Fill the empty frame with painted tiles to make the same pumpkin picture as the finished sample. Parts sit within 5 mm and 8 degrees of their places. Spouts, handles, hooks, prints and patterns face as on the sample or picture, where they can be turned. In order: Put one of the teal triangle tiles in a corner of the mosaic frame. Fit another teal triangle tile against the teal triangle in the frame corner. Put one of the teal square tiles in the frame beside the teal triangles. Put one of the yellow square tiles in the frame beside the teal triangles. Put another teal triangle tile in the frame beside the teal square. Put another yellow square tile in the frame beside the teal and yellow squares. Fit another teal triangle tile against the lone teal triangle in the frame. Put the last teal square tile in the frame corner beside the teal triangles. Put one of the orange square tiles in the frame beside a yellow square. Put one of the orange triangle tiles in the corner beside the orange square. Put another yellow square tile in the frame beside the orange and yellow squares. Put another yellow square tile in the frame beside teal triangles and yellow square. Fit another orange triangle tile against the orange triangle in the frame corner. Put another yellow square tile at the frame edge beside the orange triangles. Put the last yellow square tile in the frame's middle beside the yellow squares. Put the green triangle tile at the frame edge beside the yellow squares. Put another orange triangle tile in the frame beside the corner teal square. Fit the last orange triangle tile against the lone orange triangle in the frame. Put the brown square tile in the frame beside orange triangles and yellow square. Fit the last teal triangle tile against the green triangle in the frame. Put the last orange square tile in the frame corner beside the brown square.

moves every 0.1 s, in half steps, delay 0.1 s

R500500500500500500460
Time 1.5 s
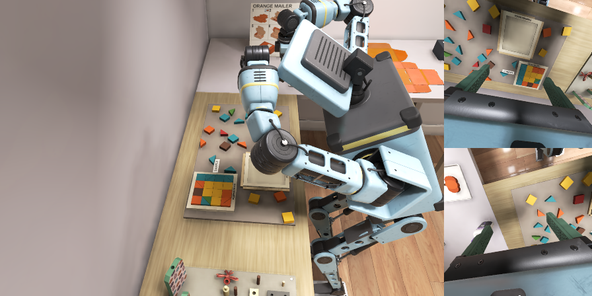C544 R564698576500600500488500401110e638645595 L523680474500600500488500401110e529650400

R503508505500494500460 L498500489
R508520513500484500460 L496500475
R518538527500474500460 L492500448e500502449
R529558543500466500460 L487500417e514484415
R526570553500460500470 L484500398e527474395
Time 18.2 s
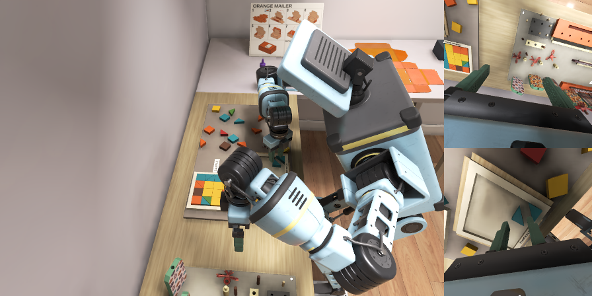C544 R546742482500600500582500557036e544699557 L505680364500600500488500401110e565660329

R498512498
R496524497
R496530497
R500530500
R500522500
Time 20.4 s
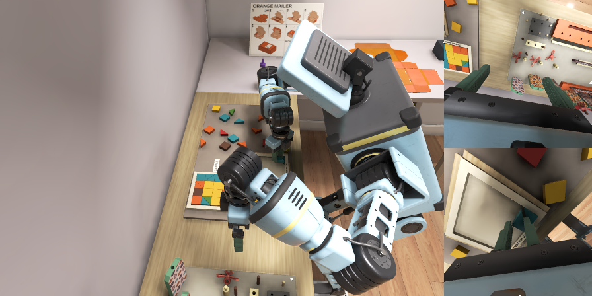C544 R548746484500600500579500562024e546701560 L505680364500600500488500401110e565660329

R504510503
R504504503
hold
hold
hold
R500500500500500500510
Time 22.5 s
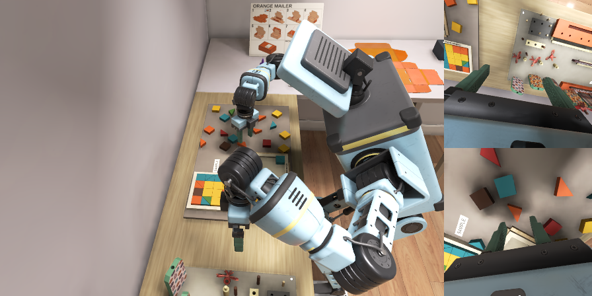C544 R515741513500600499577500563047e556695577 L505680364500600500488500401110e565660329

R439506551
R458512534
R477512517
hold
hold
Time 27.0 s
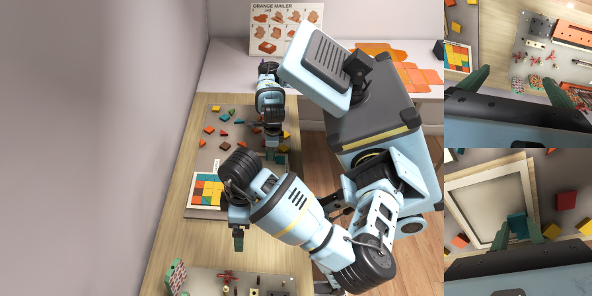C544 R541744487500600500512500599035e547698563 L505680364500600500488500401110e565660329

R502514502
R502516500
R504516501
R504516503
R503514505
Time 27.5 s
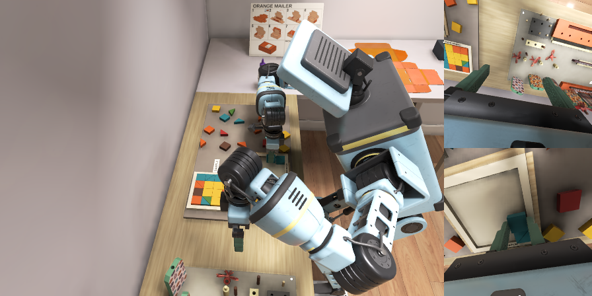C544 R542748487500600500512500599035e547700563 L505680364500600500488500401110e565660329

hold
hold
hold
R500500500500500500510
R500500500500500500508
hold
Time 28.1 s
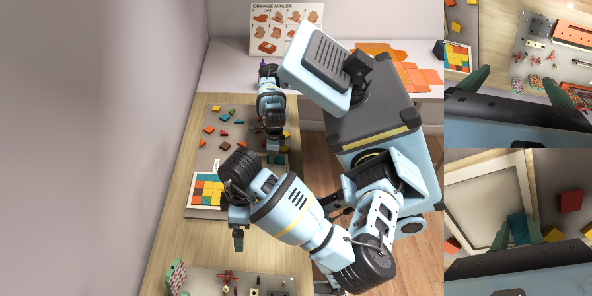C544 R543749488500600500512500599037e548701564 L505680364500600500488500401110e565660329

hold
R500494500
R500482500
R499472508500504500504
R498466524500510500500
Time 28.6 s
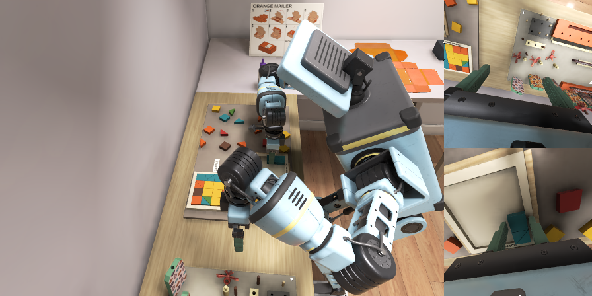C544 R543748488500600500512500599043e548700564 L505680364500600500488500401110e565660329

R496470552500518500500
R496480585500522500500
R499490605500524500500
R502496610502526500500e582482594
R507498608502526500500
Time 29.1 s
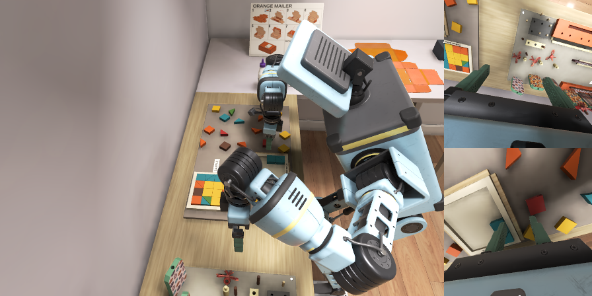C544 R542741504500600499528501596047e558696579 L505680364500600500488500401110e565660329

R512500609500526498500
R517500608500526498500
R521500609502526500500
R527500606502526500500
R532502604500526500500
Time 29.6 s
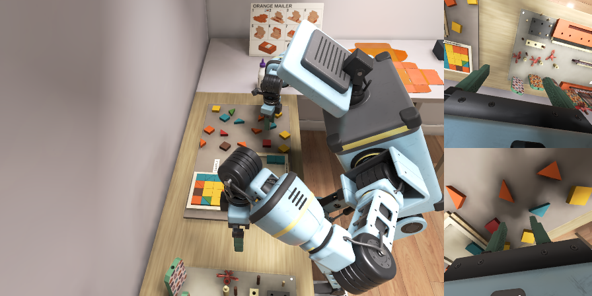C544 R546741533500600500550500586047e585692599 L505680364500600500488500401110e565660329

R536502601500526500500
R539502598502526500500
R535506581502522500500
R525512555500518500500
R516512529500512498500
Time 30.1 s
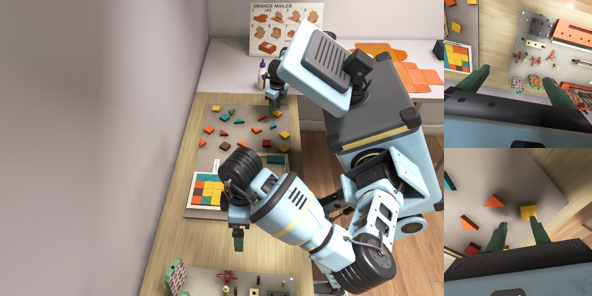C544 R556742559499600500569500572047e616687607 L505680364500600500488500401110e565660329

R504506511
hold
R500500500
hold
R502506498
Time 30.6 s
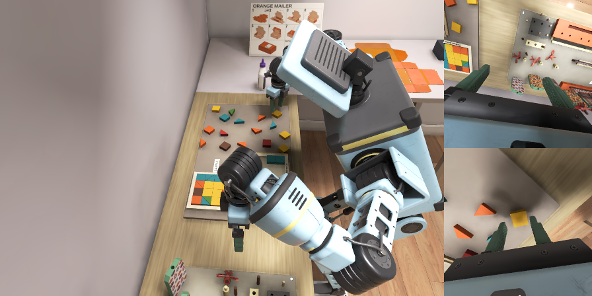C544 R557743563500600500573500569047e620686607 L505680364500600500488500401110e565660329

R506518499
R508528499
R506534499
R502528498
R500516498
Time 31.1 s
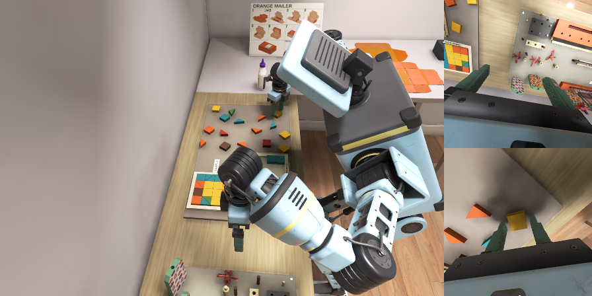C544 R559750563500600500573500569047e621686607 L505680364500600500488500401110e565660329

hold
hold
R500500500500502500480
hold
hold
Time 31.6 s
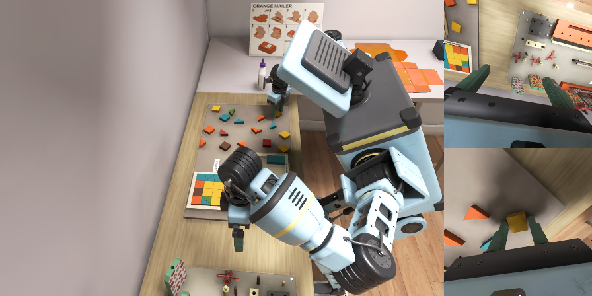C544 R559751563500600500573500568036e621686607 L505680364500600500488500401110e565660329

hold
hold
R500500500500500500491
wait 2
R490478486500506500500
R479458468500514500500
R467458440500522500500
R457468416500526500500e394516489
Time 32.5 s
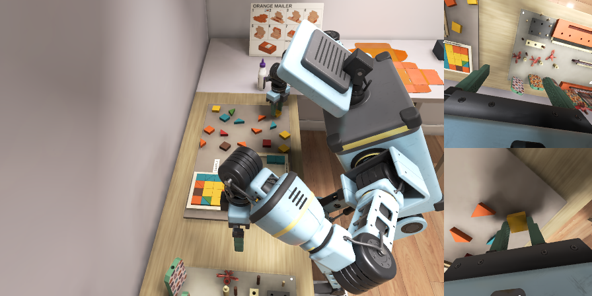C544 R557746560500600500577500564035e617687607 L505680364500600500488500401110e565660329

R455478401500528500500e376514478
R462484397500528500500
R471490394498530500500
R477492393498530500500
R483494392498528500500
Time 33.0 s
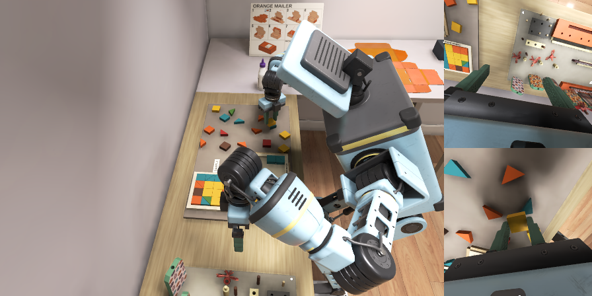C544 R546741534500600500590500543035e586692600 L505680364500600500488500401110e565660329

R490496391500528500500
R498498390500530500500e403506423
R506498391498530500500
R512498392498528500500
R517500393500528500500
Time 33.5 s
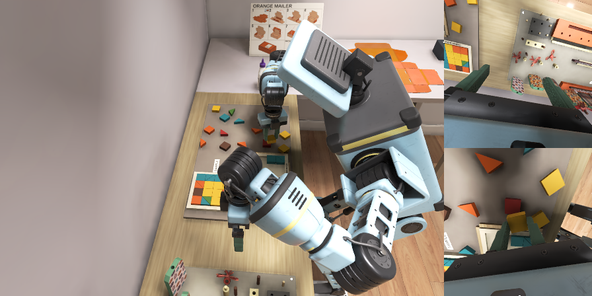C544 R544739505500600500598500517035e558695580 L505680364500600500488500401110e565660329

R523506396500528500500
R528514405498528500500
R524516429498524500500
R517514458498518500500
R509510481498510500500
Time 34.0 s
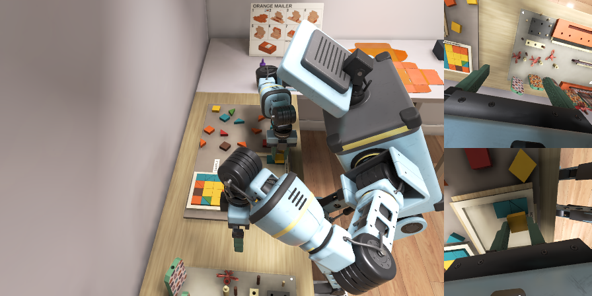C544 R550742480500600500600500493035e543698555 L505680364500600500488500401110e565660329

hold
hold
hold
R494506499
R492512497
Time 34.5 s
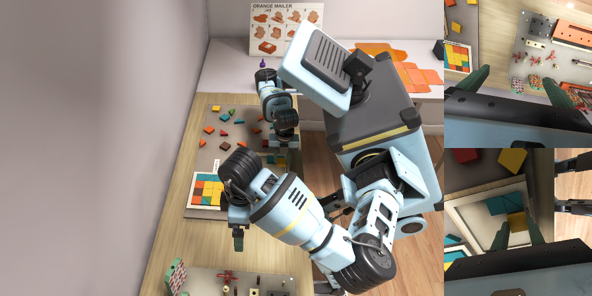C544 R551743477500600500599500488035e542700553 L505680364500600500488500401110e565660329

R494516497
R498516500
R502516500
R504516503e502502502
R504514503
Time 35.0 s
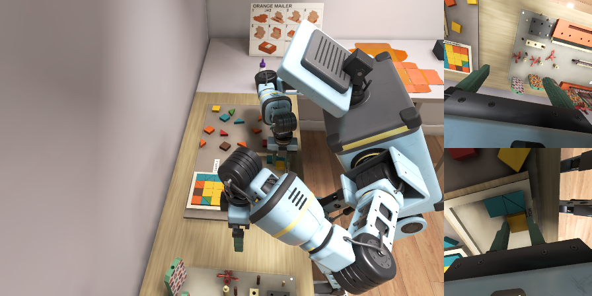C544 R550747477500600500599500488035e543702553 L505680364500600500488500401110e565660329

R504512503
hold
hold
hold
R500500500500500500510
R500500500500500500508
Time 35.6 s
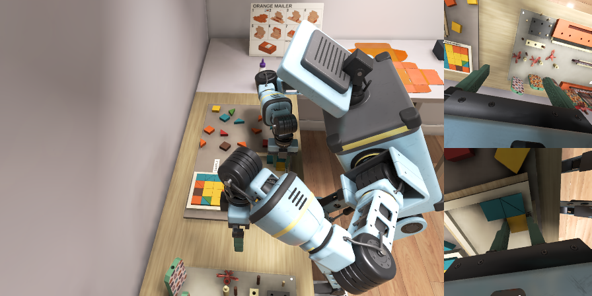C544 R551749477500600500599500488035e543702554 L505680364500600500488500401110e565660329

hold
hold
R500494500
R500484502
R496472510500502500493
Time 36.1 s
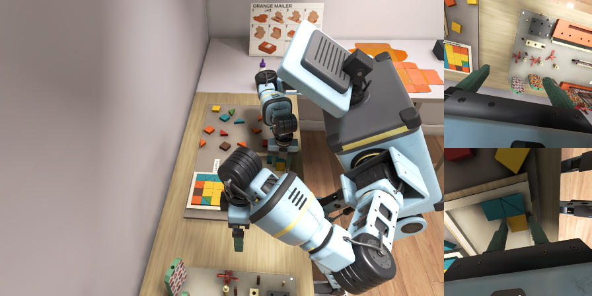C544 R551749477500600500599500488043e543702554 L505680364500600500488500401110e565660329

R492466523502504500500
R488470551502508500500
R482478582500510500500
R483488603500510500500
R486496609500508500500
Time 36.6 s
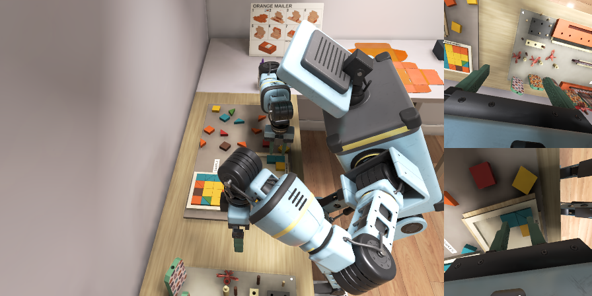C544 R548741491500600500598500482036e547698564 L505680364500600500488500401110e565660329

R492500610500510500500
R498500609500510500500e592484596
R507500608502510500500
R513500607502510500500
R519502606500510500500
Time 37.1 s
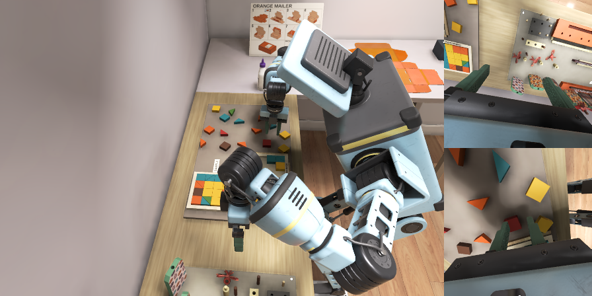C544 R548741520500600500596500474036e570695590 L505680364500600500488500401110e565660329

R524504603500510500500
R525508585502510498500
R517510556502508500500
R509510530
R504506511
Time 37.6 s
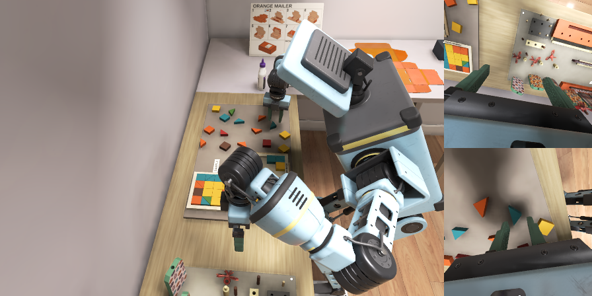C544 R553743541500600500594500466036e597691604 L505680364500600500488500401110e565660329

R502502502
hold
hold
R496512497
R494526497
R496532499
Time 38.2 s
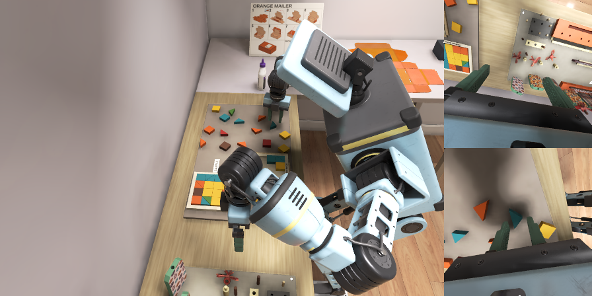C544 R553745542500600500594500466036e599692604 L505680364500600500488500401110e565660329

R498530500
R500520500
R500508500500502500500
hold
hold
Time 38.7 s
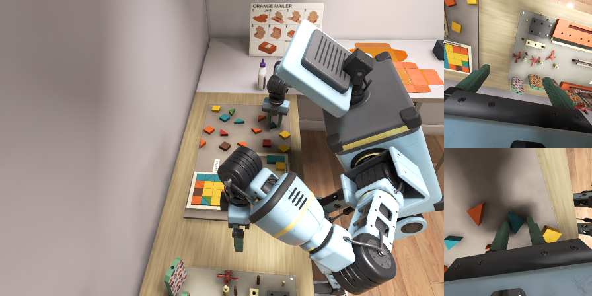C544 R553750542500600500594500465036e598694604 L505680364500600500488500401110e565660329

R500500500500500500480
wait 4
R500500500500500500491
hold
hold
R494478487500506500500
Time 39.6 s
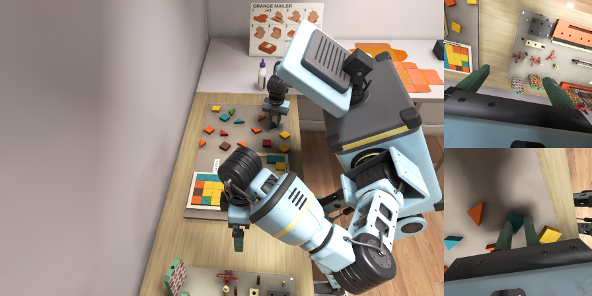C544 R553750542500600500594500465024e598694604 L505680364500600500488500401110e565660329

R487458469500512500500e459490489
R477456442500518500500e425494476
R471468420500522498500e399504459
R469478408500524498500e389510445
R469484406500524500500e395510436
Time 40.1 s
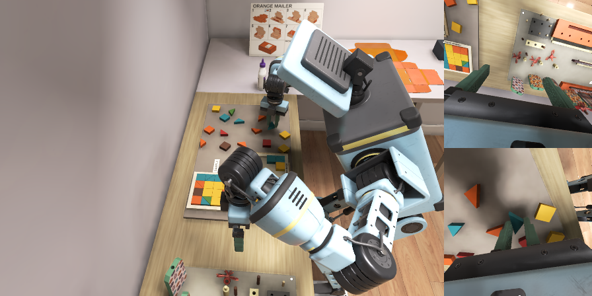C544 R548742531500600500589500454024e583693598 L505680364500600500488500401110e565660329

R473490406498524500500e406508432
R475492407498524502500
R477496405500524502500
R477498405500522500500
R479504407498522500500
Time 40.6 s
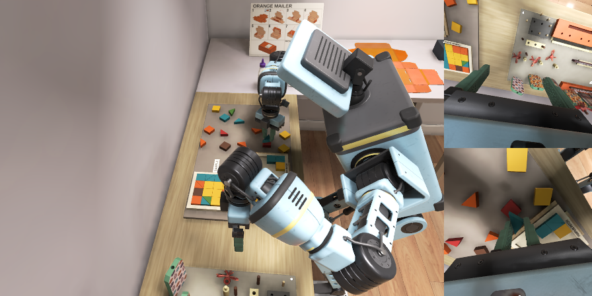C544 R541739506500600500576501435024e558695579 L505680364500600500488500401110e565660329

R482510414498524500500
R488514435500520500500
R492514460500514500500e480502462
R497510481
hold
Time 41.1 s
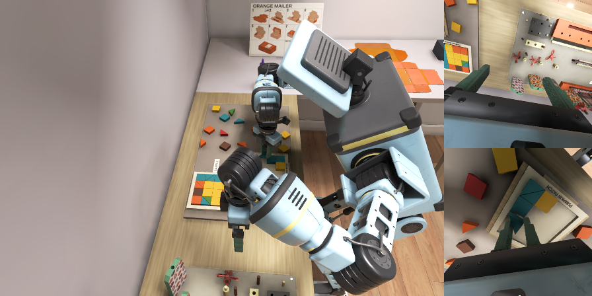C544 R536742486500600501563500422024e546698561 L505680364500600500488500401110e565660329

hold
hold
R494506501500502500500
R490512500
R492516501
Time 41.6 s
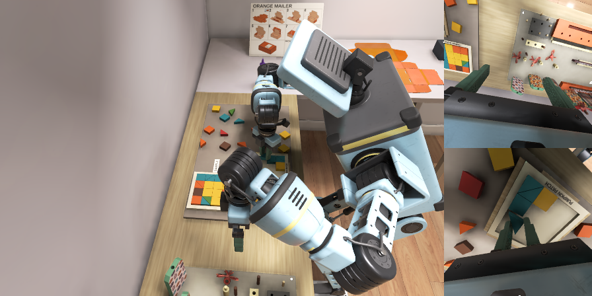C544 R535743486500600500562500421024e546698561 L505680364500600500488500401110e565660329

R498516500
R502516500
R504516503
R503512505
R504506503
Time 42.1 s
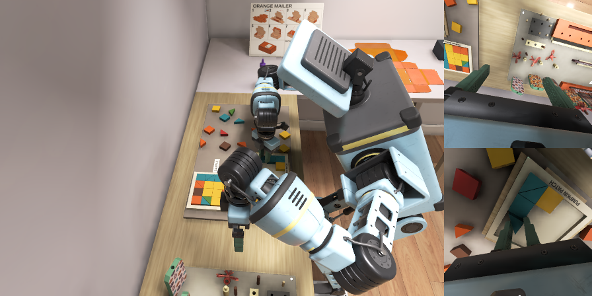C544 R535748486500600500562500421024e546700561 L505680364500600500488500401110e565660329

hold
R502500500
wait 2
R500500500500500500510
R500500500500500500508
hold
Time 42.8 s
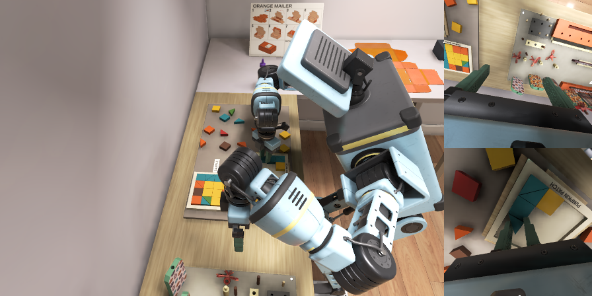C544 R536748486500600500562500421026e546701562 L505680364500600500488500401110e565660329

hold
R497498504500502500515
R491484515500506500500
R483472532500512500500
R466472561500520500500
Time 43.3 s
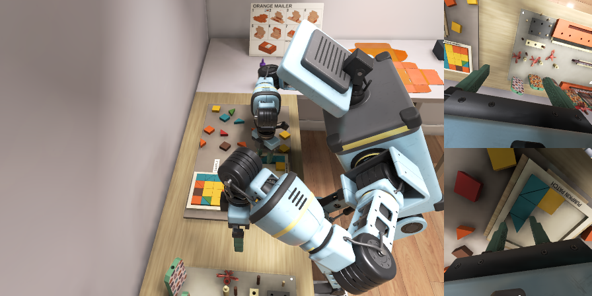C544 R535747487500600500560500420047e547700563 L505680364500600500488500401110e565660329

R452478585500524500500
R446486596500526500500
R446492596500526500500
R448496597500526500500e542486552
R446498596500524500500
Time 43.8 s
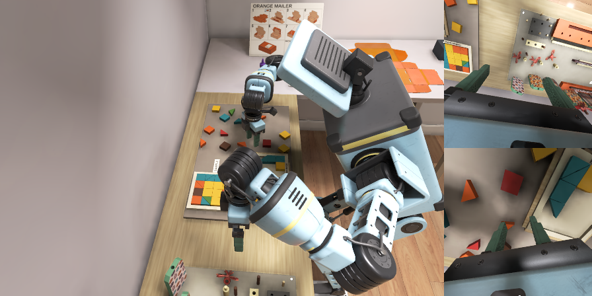C544 R523741509500600500542500409047e556697577 L505680364500600500488500401110e565660329

R446500596502524500500
R446502596502526500500
R448502597502526500500
R447500599500526502500
R446500596500526502500
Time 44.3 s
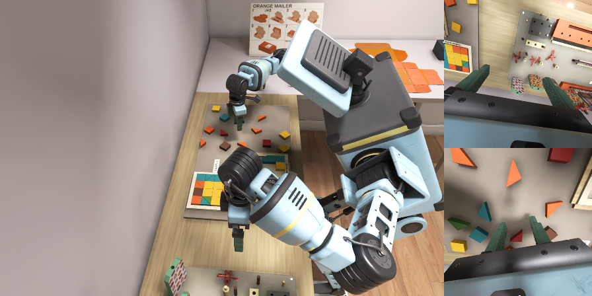C544 R509741535501600500520500402047e565695586 L505680364500600500488500401110e565660329

R446500596502524500500e507488507
R446502596502524500500
R446500596502526500500
R448500595502526500500
R451502587502524502500
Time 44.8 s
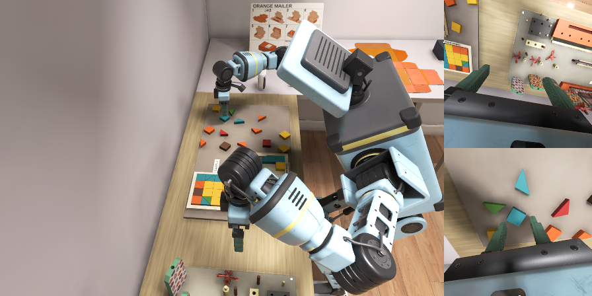C544 R495741561501600500496500400047e566693588 L505680364500600500488500401110e565660329

R463508563500520502500
R477512539500516500500
R489510516502508500500
hold
R500500500
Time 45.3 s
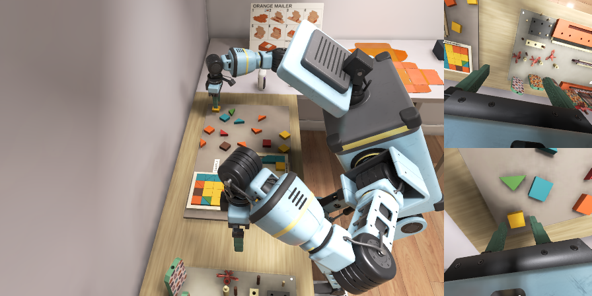C544 R487743576500600500480500402047e563693585 L505680364500600500488500401110e565660329

hold
R498502500
R493512505
R492524509500502500500
R495530507
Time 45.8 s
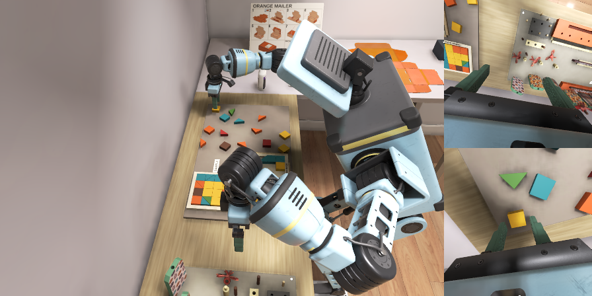C544 R486745577500600500479500402047e563693584 L505680364500600500488500401110e565660329

R498528502
R498520500
hold
R500502500
R500500500500500500480
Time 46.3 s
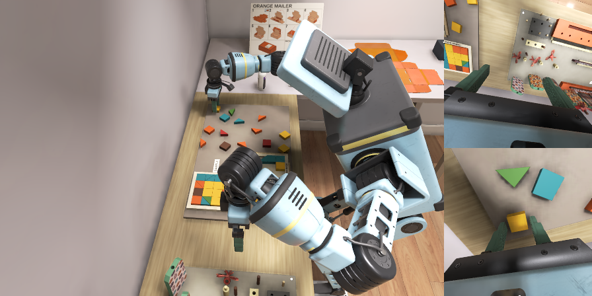C544 R485750578500600500479500402047e562696583 L505680364500600500488500401110e565660329

hold
hold
hold
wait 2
R509478485e509482510
R520456467500498500500e515476517
